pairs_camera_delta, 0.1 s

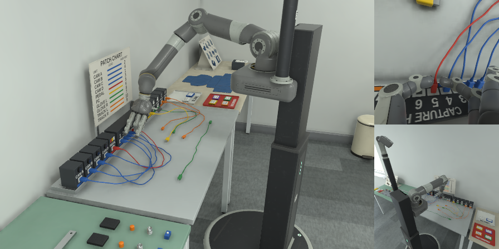R -257 34 1852, -19 96 23, -19 19 -96, 12, tips 0 -19 158, 30 117 163, 0 16 160, -30 117 163. Base. Camera 820, 1 -92 -40

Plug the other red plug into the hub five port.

position x=+5 y=-10 z=-6 rotation rx=+0.0 ry=-1.4 rz=-0.6 grip=+5 thumb thumb_x=+0 thumb_y=-2 thumb_z=-1 index index_x=+0 index_y=+5 index_z=-5 middle middle_x=+0 middle_y=+4 middle_z=+0 ring ring_x=+0 ring_y=+7 ring_z=-7 | base forward=+0 left=+0 turn_left=+0.0
